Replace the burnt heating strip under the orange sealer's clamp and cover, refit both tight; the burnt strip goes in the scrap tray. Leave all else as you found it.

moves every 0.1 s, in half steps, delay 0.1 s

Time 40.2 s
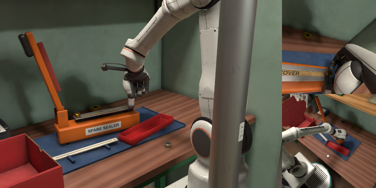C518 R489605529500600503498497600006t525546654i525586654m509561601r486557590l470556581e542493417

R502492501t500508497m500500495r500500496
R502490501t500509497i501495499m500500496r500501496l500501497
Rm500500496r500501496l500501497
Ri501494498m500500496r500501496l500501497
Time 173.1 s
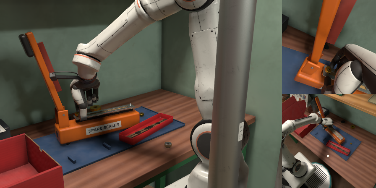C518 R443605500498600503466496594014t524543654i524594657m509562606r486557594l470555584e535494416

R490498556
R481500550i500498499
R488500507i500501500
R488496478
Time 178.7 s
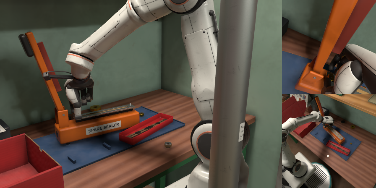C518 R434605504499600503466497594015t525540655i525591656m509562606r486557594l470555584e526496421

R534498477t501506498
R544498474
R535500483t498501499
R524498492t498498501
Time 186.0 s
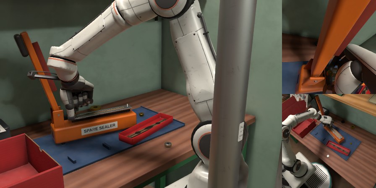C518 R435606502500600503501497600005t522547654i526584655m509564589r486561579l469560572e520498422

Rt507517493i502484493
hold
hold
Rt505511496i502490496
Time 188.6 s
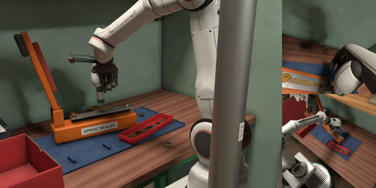C518 R462596525500600503479497598016t524540655i524593656m509562605r486557594l470556584e537494420

R579502562502482501500
R577506561500480500500
R567510554501480498500
R559512549503480499500
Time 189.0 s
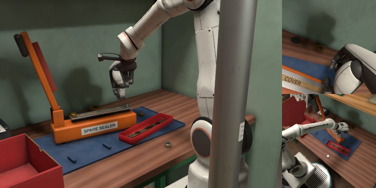C518 R478598538499600502464498593016t524540655i524593656m509562605r486557594l470556584e539494423

R558518546502482501500
R562526548502484501500
R563532549502484501500
R558546546500490500500
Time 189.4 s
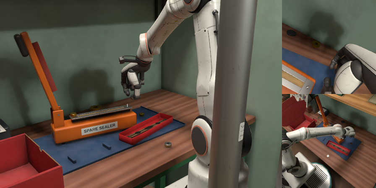C518 R491603549498600502452497588016t524540655i524593656m509562605r486557594l470556584e540496432

R553562540
R536568529503500499500
R522566514
R509556504
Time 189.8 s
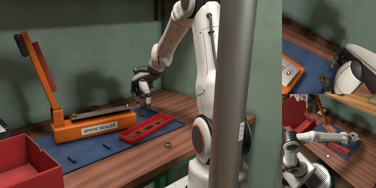C518 R500617556498600502451497587016t524540655i524593656m509562605r486557594l470556584e540500443

R503542499
R499522497
hold
hold
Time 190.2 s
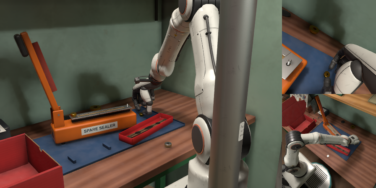C518 R500624556498600503451497587016t524540655i524593656m509562605r486557594l470556584e540502446

hold
hold
R499498497
R498498496
hold
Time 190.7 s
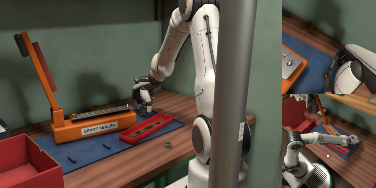C518 R500623556498600503451497587016t524540655i524593656m509562605r486557594l470556584e540502445

hold
hold
R501506503
R501514506
R501518503
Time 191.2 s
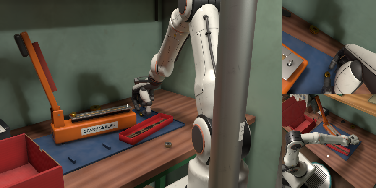C518 R499624556498600503451497587016t524540655i524593656m509562605r486557594l470556584e539502446

R500514500
R501506498
hold
R501498498
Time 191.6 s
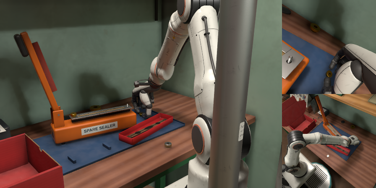C518 R499627557498600503451497587016t524540655i524593656m509562605r486557594l470556584e539503448

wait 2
R501500498
R501502498
R501502498
R501502498
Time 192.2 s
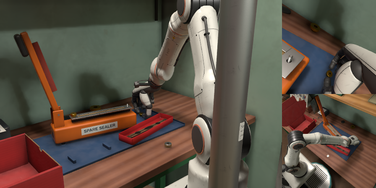C518 R499628557498600503451497587016t524540655i524593656m509562605r486557594l470556584e539503448

hold
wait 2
Rt500504500i500495500
R500500500
R500502500i500495500
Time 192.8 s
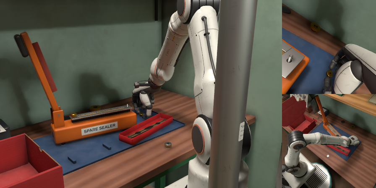C518 R499628557498600503451497587012t524543654i525590656m509562605r486557594l470556584e539503448

Rt500503500i501495500
hold
Rt500503500i500495500
Rt500499500i499500500
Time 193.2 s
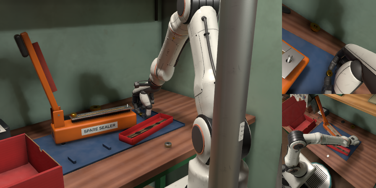C518 R499628557498600503451497587008t524544655i525586656m509562605r486557594l470556584e539503449

Rt500501499i500499499r500500499
Rt501503498i501497498m500500496r500500496l500501497
Rt501505498i501495498l501500496
Rm500500495r500500496l501501496
Rt500505499i500495499m500500495r500500496l501501496
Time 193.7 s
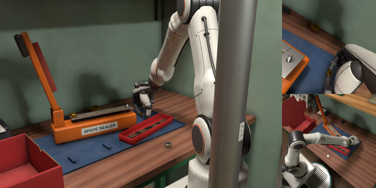C518 R499628557498600503451497587007t525545653i526585655m509562602r486557590l470556582e539503449

Rr500500496
Ri501495499m500500496r499501496l500501497
Rt501506499m500500496r499501496l500501497
R501486498
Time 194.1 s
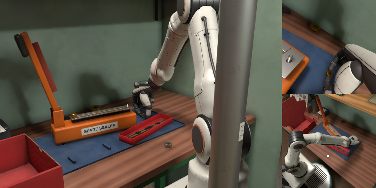C518 R499628557498600503451497587007t524545654i525584656m509562596r486557586l470557577e539503449

R501466498i501495498m500500496r500501496l500501497
R499440494
R497420491i501494497m500501497r500502498l500501498
R492410483
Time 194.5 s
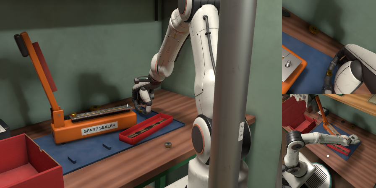C518 R499622556498600503451496587006t525546654i526585656m509562591r486558581l469559574e540501445

R487408472m500502498r499502499
R479416455498502499500
R469428439498506499500
R464450428500508500500
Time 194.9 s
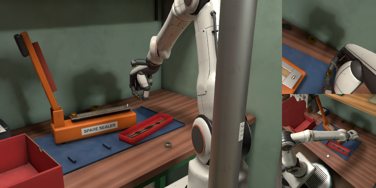C518 R496601549498600504452496588007t525546654i526585656m509564589r485560580l469560573e542495428

R463468422500506500500
R465486426497506501500
R467500437497506501500
R477514456
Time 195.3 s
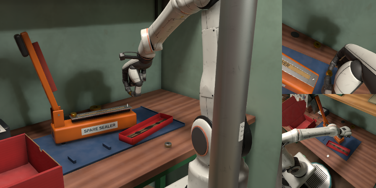C518 R489596535498600504457496590007t525546654i526585656m509565589r485560580l469560573e544493417

R488526475
R497526491
hold
hold
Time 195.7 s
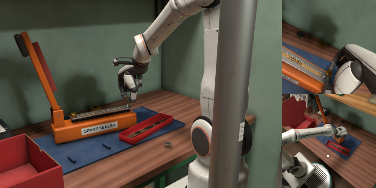C518 R485601529498600503458496591007t525546654i526585656m509565589r485560580l469560573e544493415

hold
hold
hold
R502500501
hold
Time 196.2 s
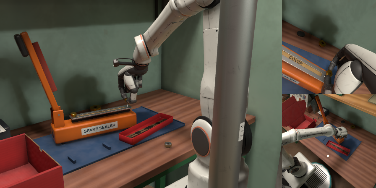C518 R485600529498600503458496591007t525546654i526585656m509565589r485560580l469560573e544493415

hold
hold
R501502498
R501506498
R501510498
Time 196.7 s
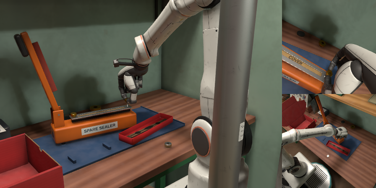C518 R485601529498600503458497591007t525546654i526585656m509565589r485560580l469560573e544493416

R500508500
hold
hold
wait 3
R501502498
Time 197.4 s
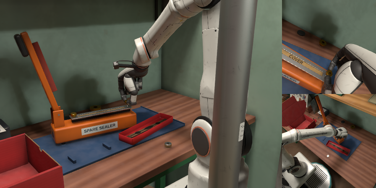C518 R485603529498600503458496591007t525546654i526585656m509565589r485560580l469560573e544493416

R501506498
R501508498
R501510498
R501510498
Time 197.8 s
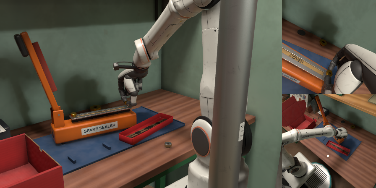C518 R485604529498600503458497591007t525546654i526585656m509565589r485560580l469560573e543493417

R501508498
R501498498
hold
hold
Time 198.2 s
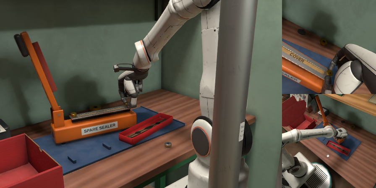C518 R485605529498600503458496591007t525546654i526584656m509565589r485560580l469560573e543493417

hold
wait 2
R501500498500512500500
R501500498500524500500
R501500498500528500500
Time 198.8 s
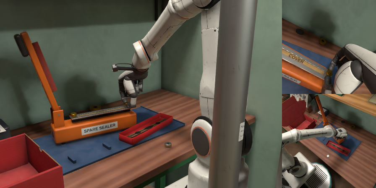C518 R485605529498600503464497593007t525546654i526584656m509565589r485560580l469560573e543493417

R501500498501532498500
R501500498501534498500
R501500498501536498500
R500500500501532498500
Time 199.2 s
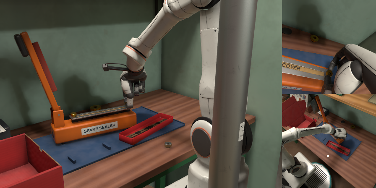C518 R485605529499600503487497599007t525546654i526584656m509565589r485560580l469560573e542493417

R500500500501518498500
hold
hold
Rt500505498i500495499r500501499
